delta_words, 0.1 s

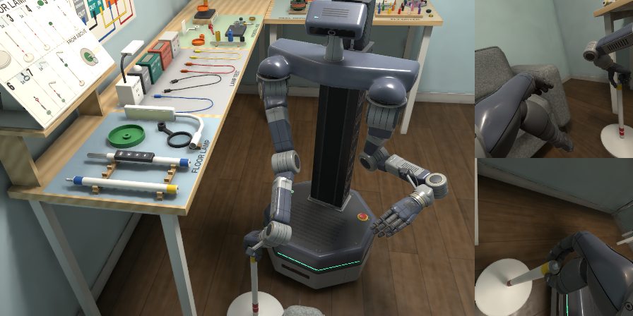R 4 1179 960, 0 100 -1, -63 0 78, 17, tips 14 30 124, 24 62 125, 6 62 125, -11 43 56, -22 42 51. L 433 1008 935, -63 77 -7, 54 50 68, 96, tips 15 12 123, 21 -106 124, 4 -106 125, -13 -107 122, -28 -104 102. Base. Camera 1604, -3 60 80, 100 5 0

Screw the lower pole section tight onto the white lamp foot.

R left 1 down 1 cw 17 close 15t503520493i498490497m499492497r500500500l501500500 L right 0 tipaway 0 B500500500
